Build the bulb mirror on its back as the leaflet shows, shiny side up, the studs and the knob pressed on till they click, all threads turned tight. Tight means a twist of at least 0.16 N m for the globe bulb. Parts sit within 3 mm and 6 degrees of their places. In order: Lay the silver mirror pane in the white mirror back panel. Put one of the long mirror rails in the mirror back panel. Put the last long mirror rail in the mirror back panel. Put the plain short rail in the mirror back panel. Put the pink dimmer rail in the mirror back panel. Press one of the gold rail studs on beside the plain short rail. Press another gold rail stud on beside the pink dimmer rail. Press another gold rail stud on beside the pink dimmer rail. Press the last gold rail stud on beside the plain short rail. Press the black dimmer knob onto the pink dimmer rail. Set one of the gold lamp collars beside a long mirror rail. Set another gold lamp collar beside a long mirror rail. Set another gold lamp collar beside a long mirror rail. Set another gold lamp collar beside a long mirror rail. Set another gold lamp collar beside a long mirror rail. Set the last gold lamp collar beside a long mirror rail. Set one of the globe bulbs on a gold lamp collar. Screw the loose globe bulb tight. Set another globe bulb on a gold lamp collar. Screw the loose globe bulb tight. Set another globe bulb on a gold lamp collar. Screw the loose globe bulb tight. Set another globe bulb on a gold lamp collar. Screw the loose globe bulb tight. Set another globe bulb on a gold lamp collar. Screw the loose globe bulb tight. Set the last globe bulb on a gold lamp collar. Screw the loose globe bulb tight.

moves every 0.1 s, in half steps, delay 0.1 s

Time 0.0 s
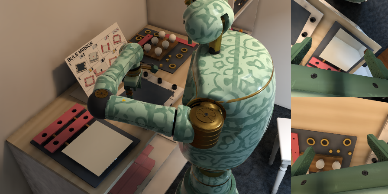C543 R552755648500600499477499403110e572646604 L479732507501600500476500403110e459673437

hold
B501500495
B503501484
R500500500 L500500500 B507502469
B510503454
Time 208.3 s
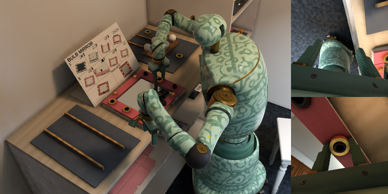C543 R506800613500600500586500550038e527741682 L493775489499600500458500591072e535734431

hold
R500498500
hold
hold
hold
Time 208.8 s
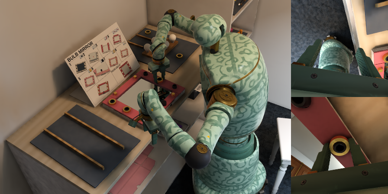C543 R506800613500600500586500550038e527742682 L493775489499600500458500591072e535734431

R500500500500500500514
hold
R503502501
hold
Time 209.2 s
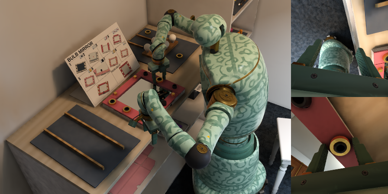C543 R506800613500600500586500550052e526742682 L493775489499600500458500591072e535734431

hold
hold
R502492499
R502474499
R500454504
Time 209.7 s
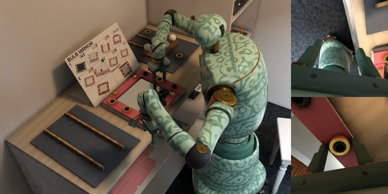C543 R506799613500600500586500550052e527741682 L493775489499600500458500591072e535734431

R500438514
R497436537
R493454575503502501500
R489478606
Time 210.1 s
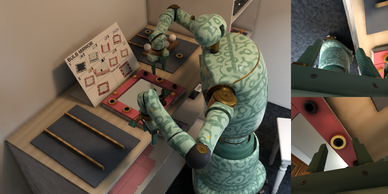C543 R505787618500600500586500550052e530736685 L493775489499600500458500591072e535734431

R488492623504502502500
R488496628506502501500
R487498626506504501500
R488500628507504503500
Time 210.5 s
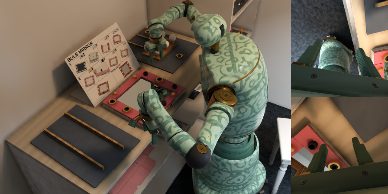C543 R502785644499600502587500549052e549735695 L493775489499600500458500591072e535734431

R488502628507502503500
R488500631507502503500
R487500629508504502500
R487500629509504504500
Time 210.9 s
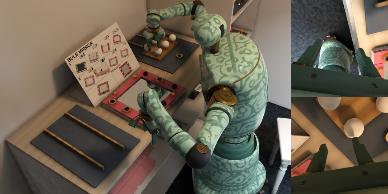C543 R499785671497600505588500547052e564738699 L493775489499600500458500591072e535734431

R487500629508504505500
R487500629507504503500
R488500628507504503500
R487500626509504504500
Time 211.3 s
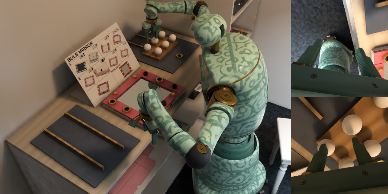C543 R496785698496600509590500544052e570740700 L493775489499600500458500591072e535734431

R487500629
R486500627507502503500e473490498
R487500629507502503500e462486496
R488502623507502503500e451486490
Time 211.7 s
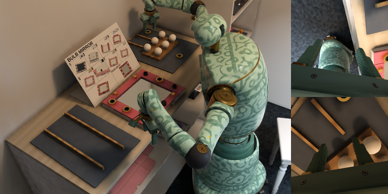C543 R493785725494599512591500542052e566739700 L493775489499600500458500591072e535734431

R487510615507502503500
R490522594507502503500
R495536555
R498540523
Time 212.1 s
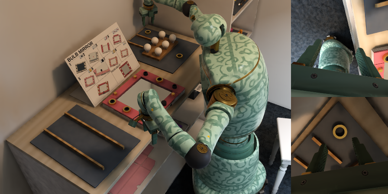C543 R491788747493599514591500541052e554737697 L493775489499600500458500591072e535734431

R500530507
R499516503
hold
hold
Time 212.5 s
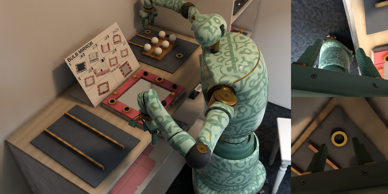C543 R490794748493599515591500541052e552739696 L493775489499600500458500591072e535734431

hold
R500512500
R498526501
R498536501
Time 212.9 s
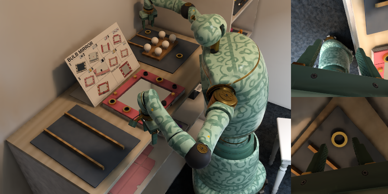C543 R490796748493599516591500541052e552740696 L493775489499600500458500591072e535734431

R498540501
R500536500
R500530500
R502520499
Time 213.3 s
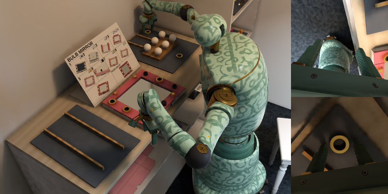C543 R489804748493599515591500541052e551743696 L493775489499600500458500591072e535734431

R502512499
hold
hold
hold
R500500500500500500460
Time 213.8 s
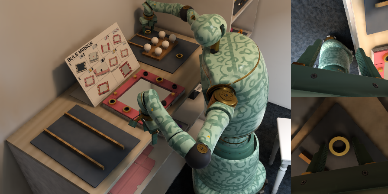C543 R490806748493599516591500541052e551744696 L493775489499600500458500591072e535734431

R500500500500500500460
R501500502500500500462
hold
hold
hold
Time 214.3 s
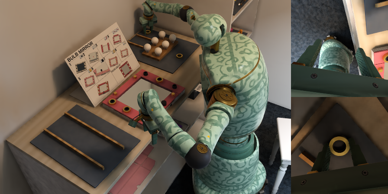C543 R489806748493599516591500541038e550744696 L493775489499600500458500591072e535734431

R502490499
R502472499
R502448499
R501428497
R500422481500498500500
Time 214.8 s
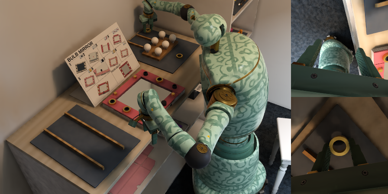C543 R490801748493598516591500541037e551742696 L493775489499600500458500591072e535734431

R499426453499494498500
R500444422499490498500
R498470392499486498500
R499490375499480498500
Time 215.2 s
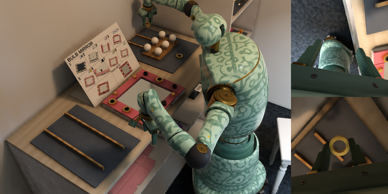C543 R489786739492598516589500545037e558737698 L493775489499600500458500591072e535734431

R499498368497476499500
R499500368497474499500
R498500366497472499500
R500500365497470499500
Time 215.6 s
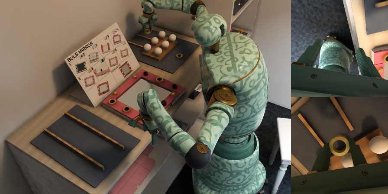C543 R489784712490598515581499559037e567739700 L493775489499600500458500591072e535734431

R500500365497468499500
R498500366497468499500e477490498
R497502365497470499500e466486495
R498500366497470499500e457484492
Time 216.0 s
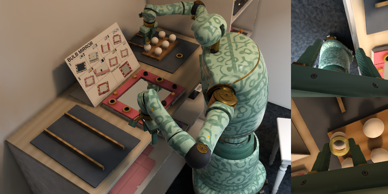C543 R489784684487598512566499575037e565738700 L493775489499600500458500591072e535734431

R499500363499470498500
R499500363499472498500
R500500365497474499500
R499502368497476499500
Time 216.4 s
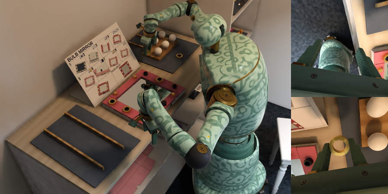C543 R489784656485598510549499587037e553735697 L493775489499600500458500591072e535734431

R500506372497480499500
R502516397497486499500
R502530435497492499500
R501534468
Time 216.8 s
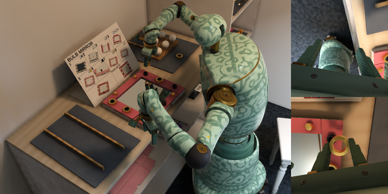C543 R489786631484598507536499593037e536733689 L493775489499600500458500591072e535734431

R501526487e491504494
R501514494500498500500e496500498
hold
hold
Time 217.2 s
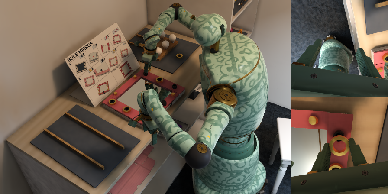C543 R489791627484599506534500594037e533735687 L493775489499600500458500591072e535734431

hold
hold
R490506504
R481514507
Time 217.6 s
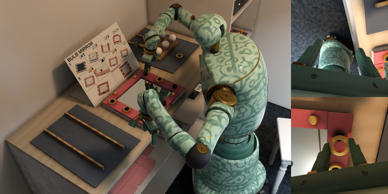C543 R489792627484599506534500594037e533735687 L493775489499600500458500591072e535734431

R484522508
R493522504
R500518500
R502512499
